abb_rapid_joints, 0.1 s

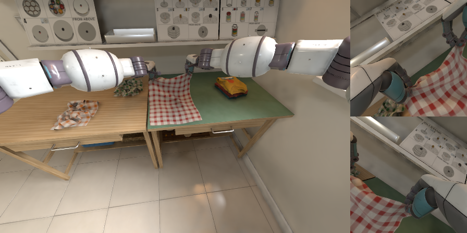R joints -50 137 69 87 34 -38 77, 995 -222 959, 42 3 -91, 90 5 42, 0, tips 21 51 152, 30 68 154, 6 66 152. L joints 124 29 -104 85 32 -44 78, 984 25 939, 40 -8 -91, -90 17 -41, 0, tips 21 -51 150, 30 -70 153, 6 -73 153. Torso joints 371. Base. Head -9 46. Camera 235 -12 1323, 69 -10 -72, -15 -99 0
T_ROB_R: MoveAbsJ [-49.8,136.9,69.3,86.8,34.5,-37.9,77.5], vmax, fine, tool0;
T_ROB_R: g_MoveTo 0.0;
T_ROB_R: Set_thumb [20.6,51.4,151.6];
T_ROB_R: Set_index [29.6,68.4,154.2];
T_ROB_R: Set_middle [5.7,66.3,152.5];
T_ROB_L: MoveAbsJ [124.3,29.4,-103.7,85.0,32.3,-44.3,77.6], vmax, fine, tool0;
T_ROB_L: g_MoveTo 0.5;
T_ROB_L: Set_thumb [21.4,-50.6,150.5];
T_ROB_L: Set_index [30.3,-70.4,153.4];
T_ROB_L: Set_middle [6.0,-72.5,152.9];
Set_torso [371.5];
Set_base [0.0,0.0,0.0];
Set_head [-8.6,45.8];

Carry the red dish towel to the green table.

T_ROB_R: MoveAbsJ [-49.1,134.6,69.2,91.9,33.0,-40.4,79.0], vmax, fine, tool0;
T_ROB_R: g_MoveTo 0.1;
T_ROB_R: Set_thumb [23.1,59.5,149.0];
T_ROB_R: Set_index [29.2,60.8,151.3];
T_ROB_R: Set_middle [5.8,65.3,152.0];
T_ROB_L: MoveAbsJ [124.2,31.1,-103.1,89.0,31.5,-47.1,78.6], vmax, fine, tool0;
T_ROB_L: g_MoveTo 0.0;
T_ROB_L: Set_thumb [22.8,-58.4,147.6];
T_ROB_L: Set_index [29.9,-63.9,151.2];
T_ROB_L: Set_middle [6.0,-70.8,152.1];
Set_base [-0.2,0.0,0.0];
Set_head [-8.7,45.8];
